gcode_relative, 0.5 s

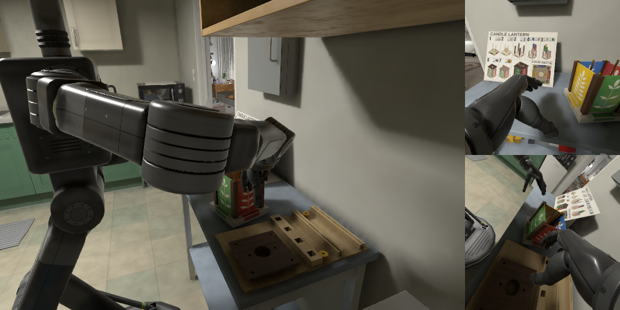R 405 -227 184, 0 2 -100, 19 98 2, 67, tips 15 5 125, 24 88 126, 6 87 125, -10 40 66, -21 39 60. L 339 154 111, 46 -52 -71, -88 -39 -29, 96, tips 15 12 123, 21 -106 124, 4 -106 125, -13 -107 122, -28 -104 102. Base. Camera 94 -794 540, 38 86 -35, 91 -42 -2

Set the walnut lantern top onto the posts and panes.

T1 G91 G1 X3.8 Y-10.9 Z-92.3 A-0.3 B-0.3 C4.4 S67.2
T2 G91 G1 X0.3 Y-0.1 Z-0.1
